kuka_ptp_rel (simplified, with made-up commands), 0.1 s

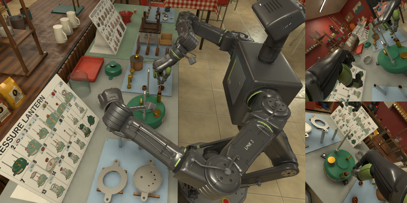R joints 95 36 -80 129 63 -86 72, 412 -45 192, 5 1 -100, 94 34 5, 0, tips 16 36 125, 17 52 126, 6 45 63, -10 43 56, -22 42 51. L joints 91 53 -78 80 129 -59 -47, 563 191 246, 14 -34 -93, -37 85 -37, 28, tips 16 -17 107, 16 -76 108, 6 -44 74, -10 -40 66, -21 -39 59. Torso joints 344. Base. Camera 408 705 808, 3 -71 -71, -99 -9 5

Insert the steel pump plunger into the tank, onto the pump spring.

R: PTP_REL {A1 -0.13, A2 0.01, A3 -0.10, A4 0.00, A5 -0.19, A6 0.08, A7 0.01}
L: GRIP(27.9)
